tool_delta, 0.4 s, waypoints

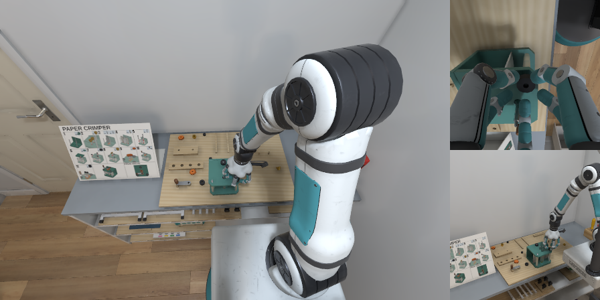R 52 745 399, -7 100 2, -81 -4 -58, 36, tips 0 -26 146, 25 -8 146, 15 21 146, -15 21 146, -25 -8 146. Base. Camera 905, 0 81 59, 100 0 0

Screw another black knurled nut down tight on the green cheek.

R501499512500501417501t500500500i500500500m500500500r500500500l500500500 B500499500
